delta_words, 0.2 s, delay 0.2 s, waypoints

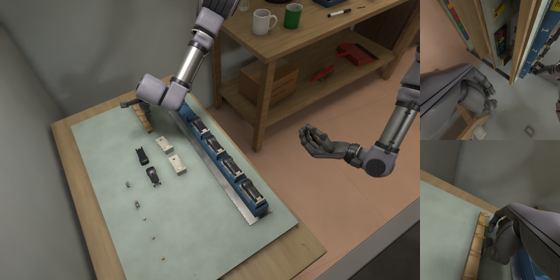R -265 674 672, -12 99 4, -34 -7 94, 3, tips 16 33 108, 22 60 110, 5 44 74, -11 40 66, -27 37 59. L 274 666 553, -57 -40 71, 51 -86 -8, 10, tips 15 -34 124, 22 -59 125, 5 -59 125, -12 -60 122, -31 -61 110. Base. Camera 707, -4 78 62, 100 5 0

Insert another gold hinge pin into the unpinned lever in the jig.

R left 3 down 8 near 3 tipaway 0 close 1t500500501i500499500m500500500r500499500l500500500 L near 1 tipaway 0 close 1t500500500i500500499m500501499r500500500l499499500 B500500500
